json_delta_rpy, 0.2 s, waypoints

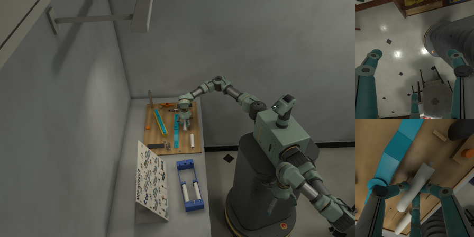R 420 -545 46, 0 0 -100, -96 29 0, 22, tips 0 -23 146, 13 11 144, -13 11 144. L 253 358 330, 0 0 -100, 0 -100 0, 142, tips 0 82 147, 71 -41 147, -71 -41 147. Base. Camera 858 898 1624, -18 -68 -71, -95 31 -6

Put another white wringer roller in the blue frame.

{"right": {"position": {"x": 0.4, "y": -0.8, "z": 23.7}, "rotation": {"roll": 0.0, "pitch": 0.1, "yaw": 0.0}, "grip": 0.16, "thumb": {"thumb_x": 0.0, "thumb_y": 3.2, "thumb_z": -1.1}, "index": {"index_x": 3.1, "index_y": -2.1, "index_z": 0.9}, "middle": {"middle_x": -3.2, "middle_y": -1.2, "middle_z": 1.0}}, "left": {"position": {"x": 0.1, "y": 0.1, "z": -0.1}, "rotation": {"roll": 0.0, "pitch": -0.1, "yaw": 0.0}}}
